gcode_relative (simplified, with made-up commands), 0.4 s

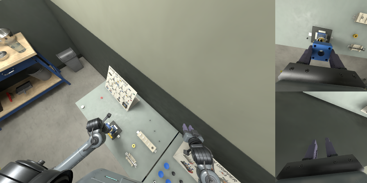R 363 -300 314, 71 0 -71, 0 100 -1, 30. L 210 267 225, -1 0 -100, -50 -87 1, 55. Base. Head 15 64. Camera 220 16 992, 42 11 -90, 26 -97 0

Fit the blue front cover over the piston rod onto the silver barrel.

T2 G91 G1 X0.2 Y-0.3 Z-37.5 A0.0 B0.0 C0.0 S45.4
